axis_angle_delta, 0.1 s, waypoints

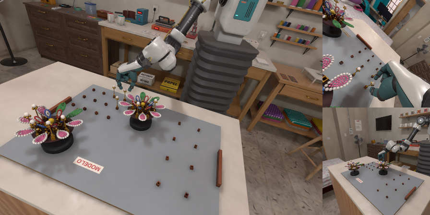R 398 -499 84, 0 -4 -100, -5 -100 4, 12, tips 15 28 125, 15 66 126, 6 44 74, -10 40 66, -21 39 59. Base. Camera 1015 -361 475, -80 5 -60, -7 98 16

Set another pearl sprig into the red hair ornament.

position: 0.0 0.0 -0.8; rotation: 0.84 -0.20 -0.51 0.3; gripper: 1.1; thumb: 0.0 0.1 0.0; index: 0.0 0.0 0.0; middle: 0.0 0.0 -0.2; ring: 0.0 0.0 0.0; little: 0.0 0.0 0.0
base: 0.0 0.0 0.0
